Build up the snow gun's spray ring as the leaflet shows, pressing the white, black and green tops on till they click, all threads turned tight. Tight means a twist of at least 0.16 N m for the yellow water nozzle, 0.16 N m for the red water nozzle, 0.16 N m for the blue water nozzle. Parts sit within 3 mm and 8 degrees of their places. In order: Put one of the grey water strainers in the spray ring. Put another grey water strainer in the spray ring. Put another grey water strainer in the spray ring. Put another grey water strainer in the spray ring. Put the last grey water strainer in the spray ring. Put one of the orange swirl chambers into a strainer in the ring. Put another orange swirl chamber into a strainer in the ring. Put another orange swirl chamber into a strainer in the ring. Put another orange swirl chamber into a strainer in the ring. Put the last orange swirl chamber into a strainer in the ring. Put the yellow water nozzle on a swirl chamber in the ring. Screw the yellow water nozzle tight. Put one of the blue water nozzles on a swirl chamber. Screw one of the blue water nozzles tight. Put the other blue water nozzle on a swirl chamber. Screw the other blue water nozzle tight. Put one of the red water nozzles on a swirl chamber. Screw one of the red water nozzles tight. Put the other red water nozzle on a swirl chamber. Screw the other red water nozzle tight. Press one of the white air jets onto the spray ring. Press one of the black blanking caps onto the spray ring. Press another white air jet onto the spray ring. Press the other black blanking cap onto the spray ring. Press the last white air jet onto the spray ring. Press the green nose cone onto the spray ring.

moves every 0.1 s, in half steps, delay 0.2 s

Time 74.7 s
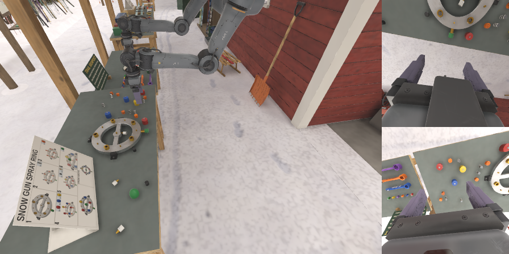C543 R395625569500600500515500401094e484580579 L429634454500600500485500599094e518590460

hold
B500500502
B500499507
B501497514
B501496521
B501495528
B501493535
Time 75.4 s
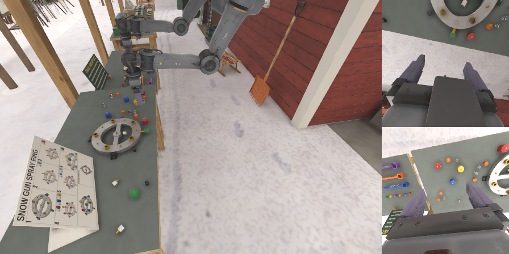C543 R393625565500600500518500402094e483580578 L430634451500600500482500598094e520590460

B501492541
B502491547
B502491553
B503490558
B503488563
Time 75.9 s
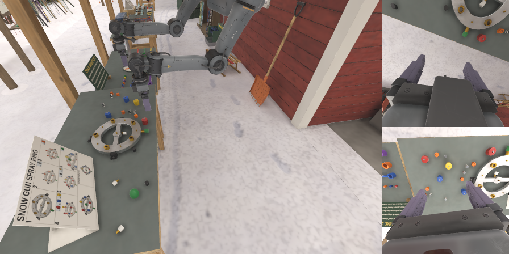C543 R387625540500600500535500406094e472580568 L443634435500600500465500594094e530590459

B503487567
B503487571
B503487574
B503486577
B503485579
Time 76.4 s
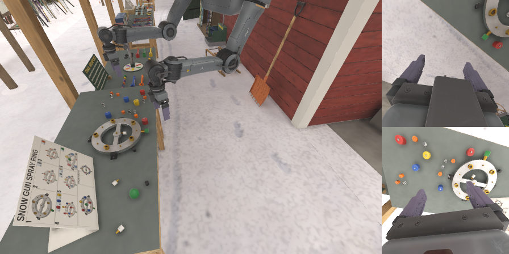C543 R385625506500600500556500417094e463580555 L465634417500600500445500583094e542590460

B504485581
B504485582
B504485582
B504485582
B504485581
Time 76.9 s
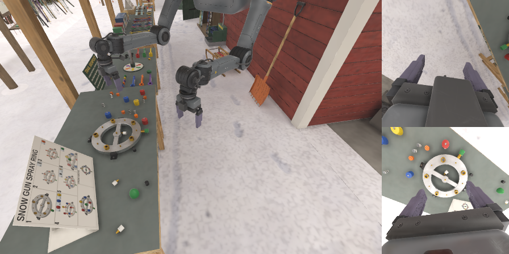C543 R395625462500600500578500438094e454580533 L498634402500600500422500562094e558590467

B504486580
B503486579
B503486576
B503487572
B503487568
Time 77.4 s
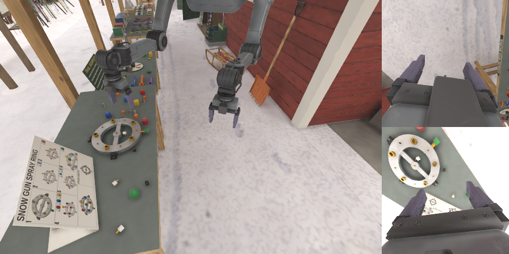C543 R419625424500600500594500465094e453580509 L535634398500600500406500535094e572590478

B503488565
B503489560
B502490555
B502491550
B502492543
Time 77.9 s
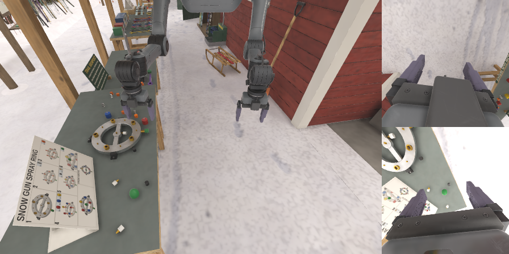C543 R448625397500600500600500492094e458580487 L567634404500600500400500509094e582590493

B501493537
B501494531
B501496525
B501497517
B500498510
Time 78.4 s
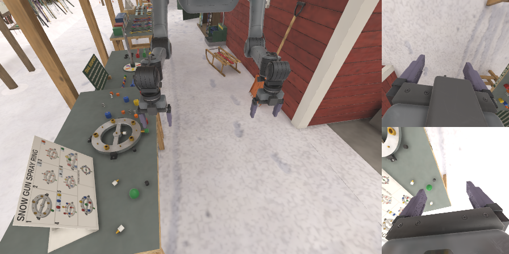C543 R463625388500600500600500504094e462580479 L581634410500600500400500496094e584590499

hold
hold
hold
hold
hold
hold
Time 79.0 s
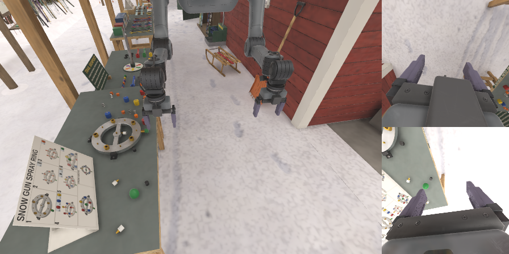C543 R467625386500600500600500507094e464580477 L584634411500600500400500493094e585590501

R496500499500504500500
R489498497499508498500
R482496497499512496500
R476494495498518494500
R467494495500524494500
R461492495500528492500
R455492494499532490500
